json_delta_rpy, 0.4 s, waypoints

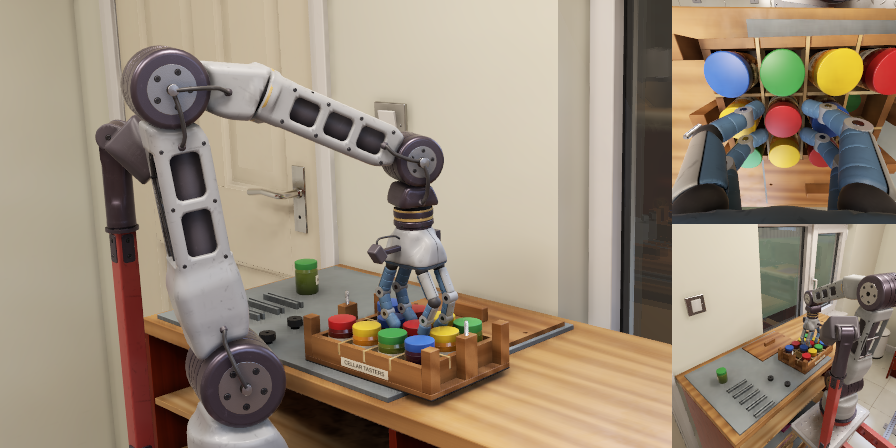R 593 -84 84, 0 0 -100, -14 99 0, 41, tips 19 -29 147, 18 28 146, -18 27 147, -18 -28 146. Base. Camera -418 -1314 601, 56 80 -22, 81 -58 -5

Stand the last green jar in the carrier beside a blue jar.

{"arm": {"position": {"x": 10.8, "y": 45.5, "z": 51.5}, "rotation": {"roll": -0.1, "pitch": -0.2, "yaw": -8.9}, "grip": 0.41, "thumb": {"thumb_x": 0.0, "thumb_y": -5.5, "thumb_z": 0.0}, "index": {"index_x": 0.0, "index_y": 6.2, "index_z": 0.0}, "middle": {"middle_x": 0.0, "middle_y": 7.8, "middle_z": -0.2}, "ring": {"ring_x": 0.0, "ring_y": -7.9, "ring_z": 0.1}}, "base": {"forward": 0.2, "left": 0.0, "turn_left": 0.0}}
